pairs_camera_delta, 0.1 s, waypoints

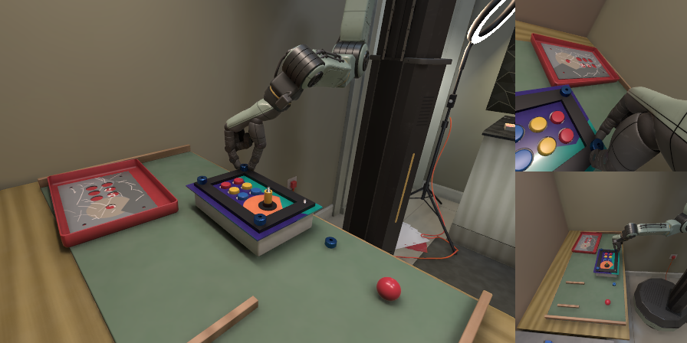R -34 -21 713, -3 92 40, -94 -17 31, 7, tips 17 38 148, 21 73 150, 8 54 75, -14 51 67. Base. Camera 1166, 3 -91 -41

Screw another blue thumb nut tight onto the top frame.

position x=+0 y=+0 z=+0 rotation rx=+0.3 ry=+12.9 rz=+5.3 grip=-7 thumb thumb_x=+5 thumb_y=+12 thumb_z=-3 index index_x=+2 index_y=-12 index_z=-4 middle middle_x=+0 middle_y=-1 middle_z=+1 ring ring_x=+0 ring_y=+0 ring_z=+0 | base forward=+0 left=+0 turn_left=+0.0
